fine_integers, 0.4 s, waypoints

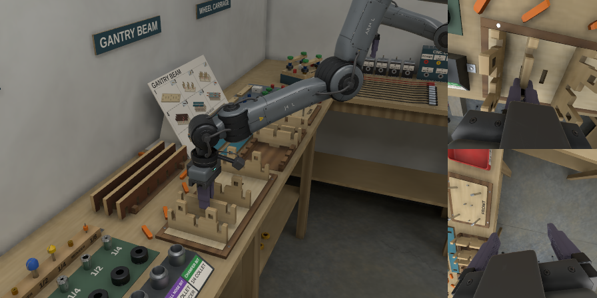R 534 -197 1125, 0 0 -100, -43 -90 0, 94. L 124 685 928, 0 0 -100, 64 -77 0, 11. Base. Camera -703 1037 1551, 80 -39 -46, -44 -90 -1
53379,-19663,112514,30625,-7000,-9,9400,12445,68533,92781,-29532,-10667,-50,1130,0,0,0

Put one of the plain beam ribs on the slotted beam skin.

53378,-19653,112515,30626,-6999,-9,9400,12456,68502,91640,-29636,-10558,49,38,-3,-15,1
